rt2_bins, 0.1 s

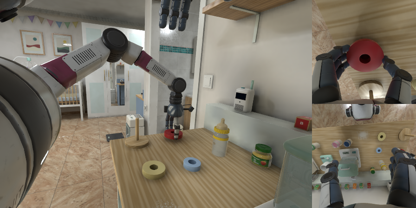R 461 -3 430, 0 0 -100, 0 100 0, 126, tips 0 -75 145, 23 74 147, 0 74 147, -23 74 147. L 651 373 34, 0 0 -100, -27 -96 0, 84, tips 0 54 145, 23 -41 147, 0 -48 147, -23 -42 147. Camera 302 -240 324, 37 91 -21, 93 -37 3

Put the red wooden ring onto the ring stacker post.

0 128 128 128 128 128 128 0 128 128 128 128 128 128 128 128 128 128 128 128 123 128 144 128 128 128 116 128 128 128 128 128 128 128 128 128 128 128 128
